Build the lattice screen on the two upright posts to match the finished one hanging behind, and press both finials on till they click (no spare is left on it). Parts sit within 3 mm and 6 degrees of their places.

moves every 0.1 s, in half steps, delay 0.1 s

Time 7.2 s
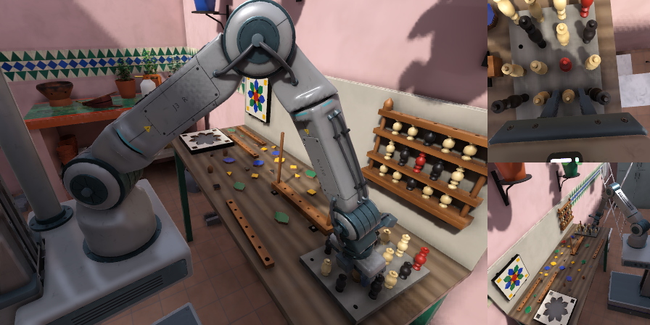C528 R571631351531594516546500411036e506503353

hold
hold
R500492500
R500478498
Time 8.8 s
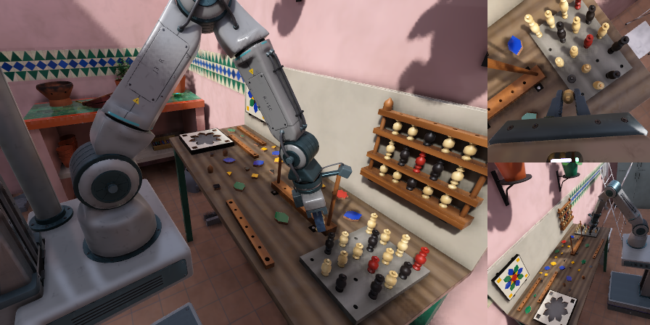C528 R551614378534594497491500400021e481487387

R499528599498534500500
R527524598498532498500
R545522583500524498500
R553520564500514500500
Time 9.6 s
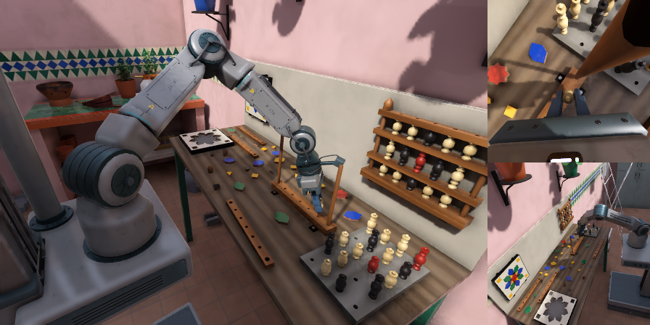C528 R562623407531594487463500407021e474514426

R502508502
R498506502
hold
hold
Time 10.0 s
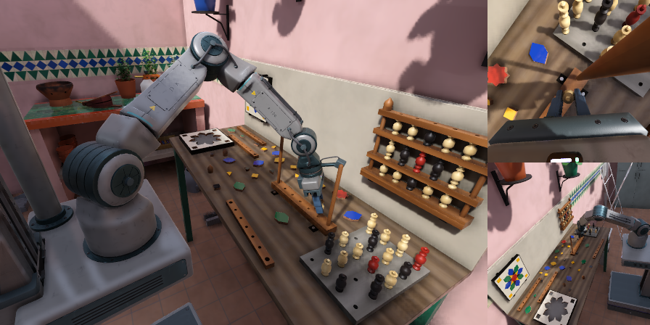C528 R562625407532594487463500407021e475516427

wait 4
R500506504502500498500
R501510506502500496500
R502510504
R500510502
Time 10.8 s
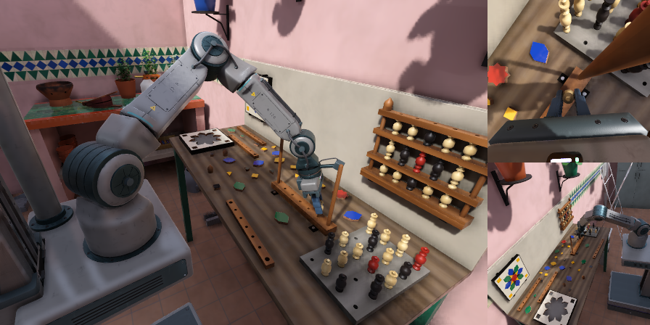C528 R562626408533594488463501407021e476515427

R500510500
R500512500
R500512500
R500510500
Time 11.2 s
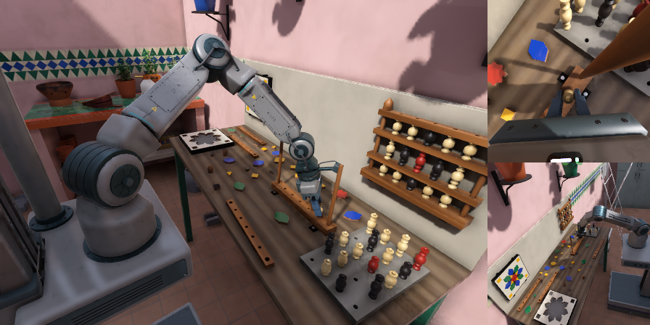C528 R562629408533594488463501407021e477517427

R500506500
hold
hold
R500502500500500500510
R500502500500500500508
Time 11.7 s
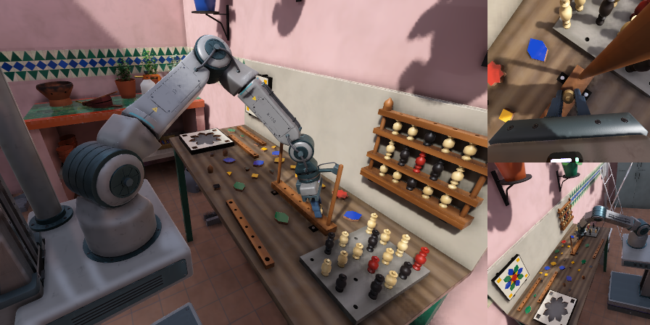C528 R562630408533594488463501407021e477517427

hold
hold
R494496501
R485490504
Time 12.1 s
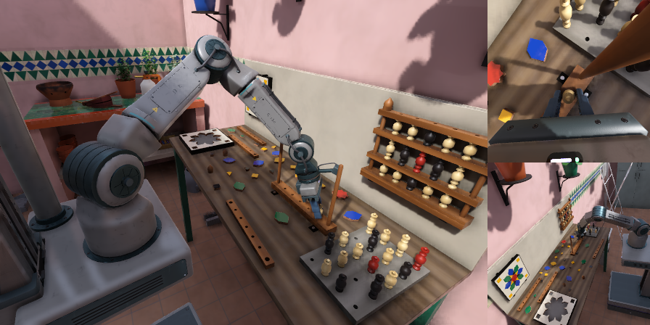C528 R562630408533594488463501407029e477517427

R470480513
R449470521e446474514
R447460510500496500500e448460500
R460454483500488500500e471442471
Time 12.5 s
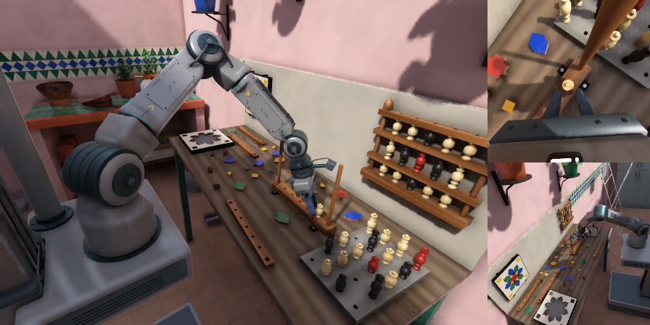C528 R556626411533594488463501407029e471513428

R489456451500478500500e509432441
R520464426500472502500
R538470416500470502503
R546472413500468502500
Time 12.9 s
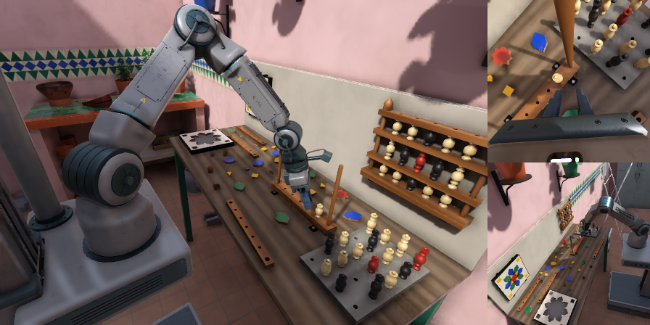C528 R552617402535594493477501403029e471500417

R548470415500468502500
R549470419500470500500
R558472430500468500500
R570476445500466500500e544508445
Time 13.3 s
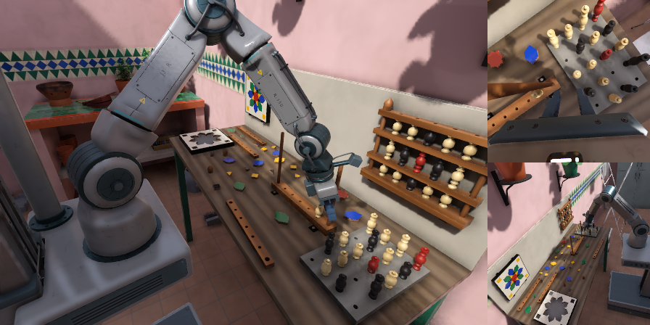C528 R563610384535594501500501400032e483492395

R584482471500466500503e548526467
R590488502500466502500e551538479
R592494520498466502500e554546488
R593502530498466500500e557554492
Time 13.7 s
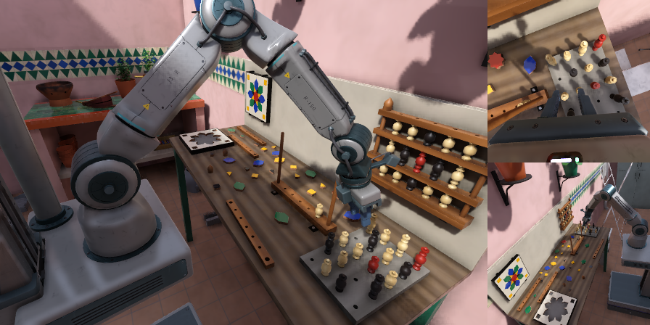C528 R580606377533594509525501403035e494496386

R587514530500472498500e557560492
R574528518502480498500e553564492
R556532506502490500500e543556491
R532528500500496500500
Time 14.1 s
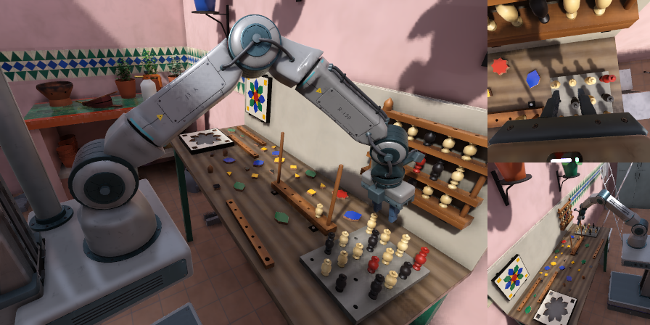C528 R598609382530594515545500411035e506509384

R514516498
R504506496
hold
hold
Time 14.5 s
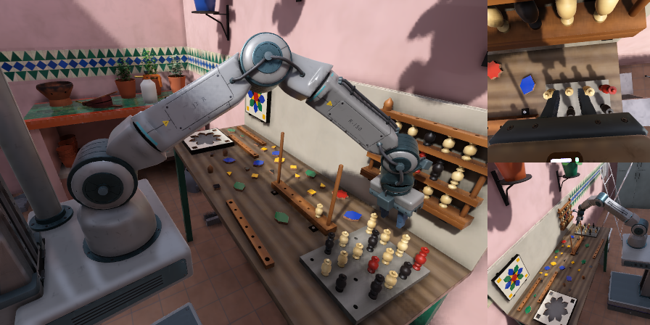C528 R603613382530594516547500411035e510515383

hold
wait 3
R500508500
R500520502
R500538502500500498500
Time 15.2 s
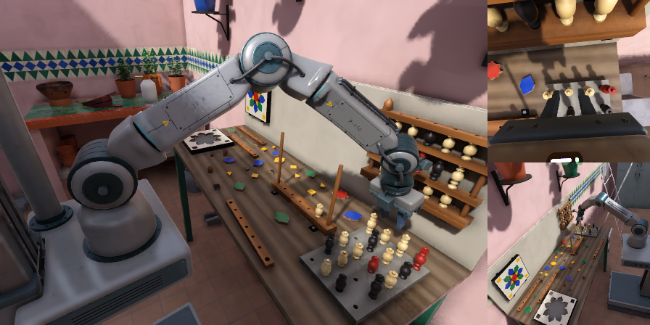C528 R603613382530594516546500411035e510515383

R500552502
R498560502
R498560500
R500544500
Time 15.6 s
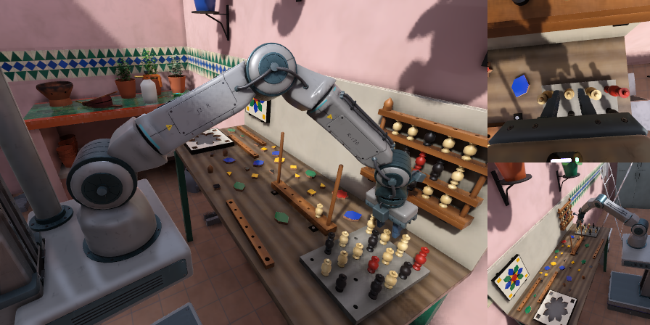C528 R603624382531594516546500411035e513520383

R500526500
R500510500
hold
R500500500
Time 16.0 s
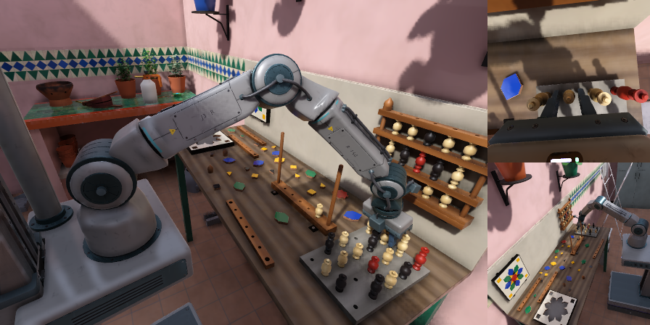C528 R603630382531594516546500411035e515523382

R498500500502500500465
hold
hold
hold
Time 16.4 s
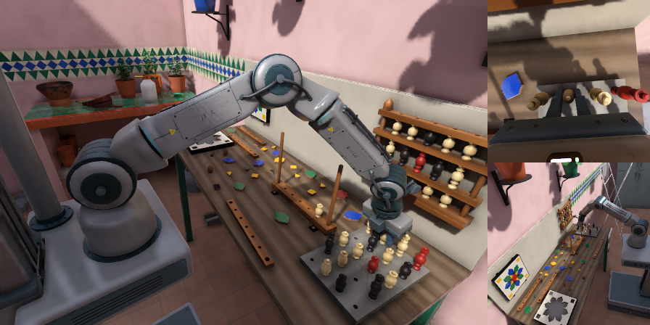C528 R603630382531594517546500411021e515523381

R500498500
R500488500
R500472500
R500446500500494500500
R498422500500486500500e478460502
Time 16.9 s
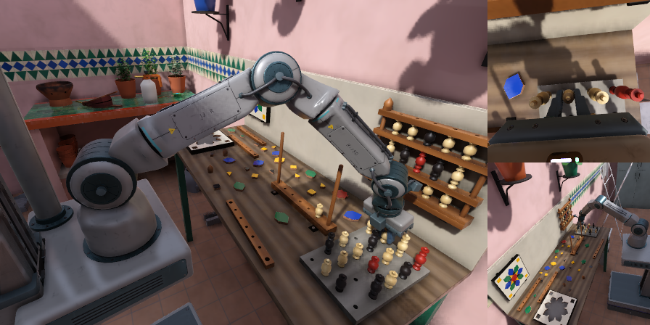C528 R603628382531594517546500411021e514522381

R484410498500480500500e470446497
R462416498500478500500e461434486
R433444491500476502500
R407478486500478502500
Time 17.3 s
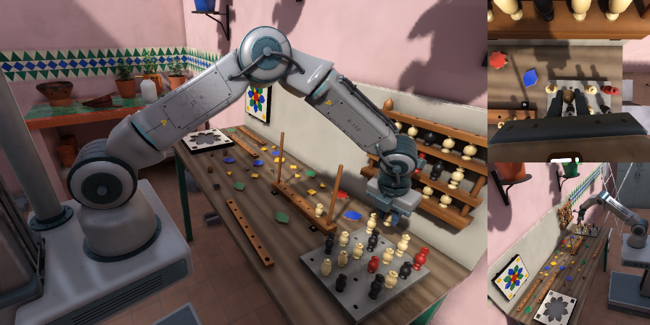C528 R599610382529594520558500418021e508510380

R395498486500478500500
R393504488500478500500
R394506496500478502500
R396510511500478502500
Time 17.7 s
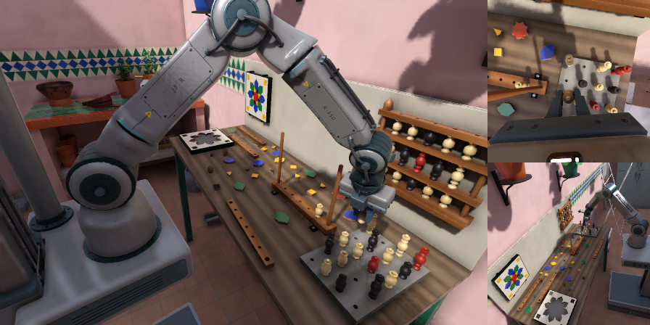C528 R578608379525594525570500429021e497495373

R407514540500478502500
R423514564500480502500e472480517
R436516584500482502500
R446518593500480500500
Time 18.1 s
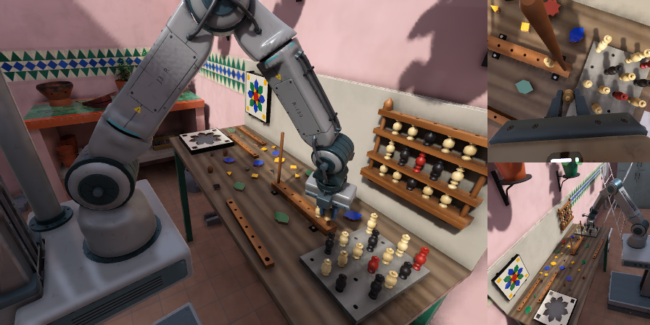C528 R558610386520594528581500441021e490488371

R453518595500480500500
R459516596500478500500
R461516598500478500500
R461516598500480500500
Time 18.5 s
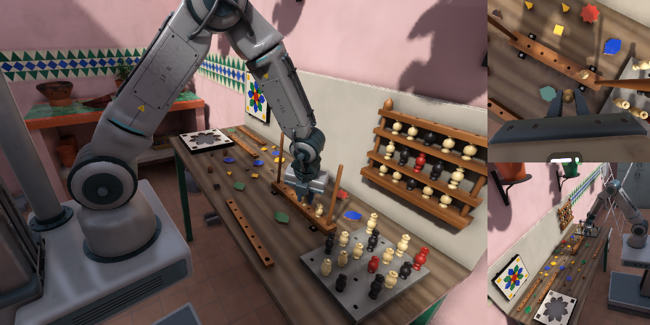C528 R547614407516594531589500454021e487488378

R463516599500480500500
R463516601500480500500e492516555
R467516599500480500500e493520560
R474518594500480500500e496524554
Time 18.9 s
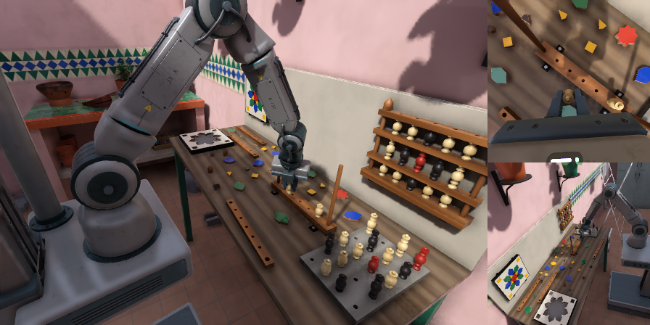C528 R539618428511594532595500468021e486491389

R495520580500486500500
R517520562502492500500
R526516541
R522512521
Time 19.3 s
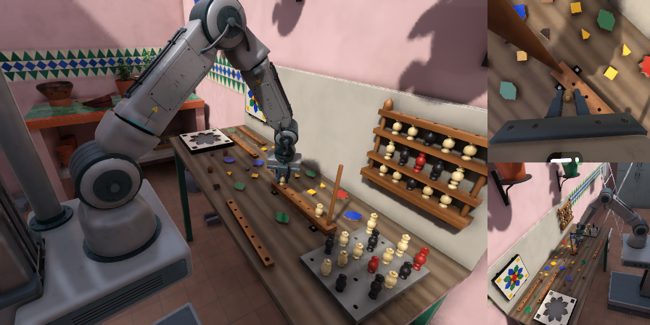C528 R537622446507594533598500479021e487498399

R513508508
R506508503
R502506500
R500504498
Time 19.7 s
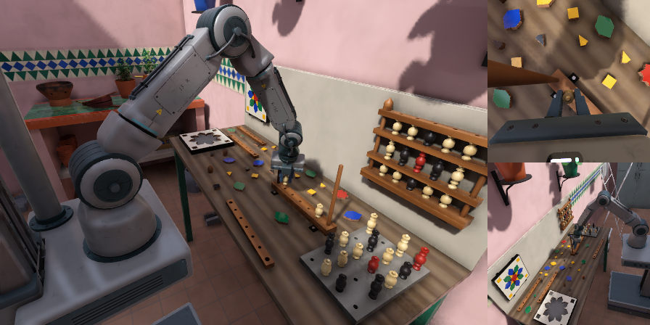C528 R540624449507594534598500479021e489501401

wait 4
R500500500
hold
hold
R500506498
R500512498
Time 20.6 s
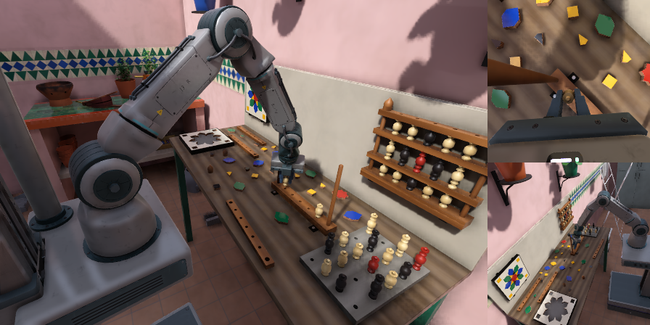C528 R540625449507594534598500479021e489501401

R500514498
R500512500
R500512500
R500512500
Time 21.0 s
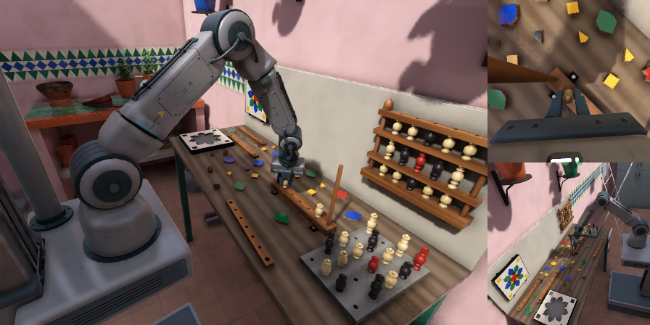C528 R540628449507594534598500479021e491503401

R500508500
hold
hold
R500500500500500500510
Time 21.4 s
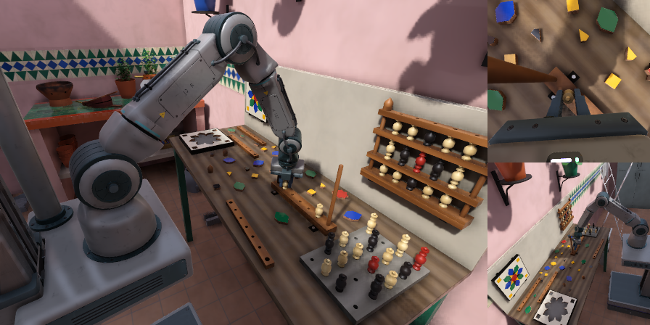C528 R541629449507594534598500479021e492504401

R500500500500500500508
hold
hold
R499498494
